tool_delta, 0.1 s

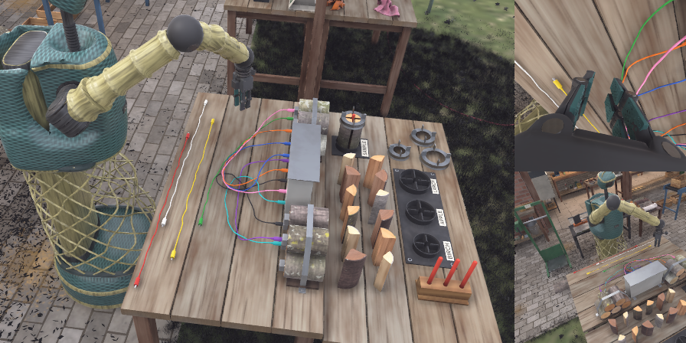R -10 1258 1808, 0 100 0, 61 0 -79, 30. Base. Camera 1405, 3 68 74, 100 -5 0

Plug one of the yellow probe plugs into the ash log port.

R463471521500499470500 B500500500
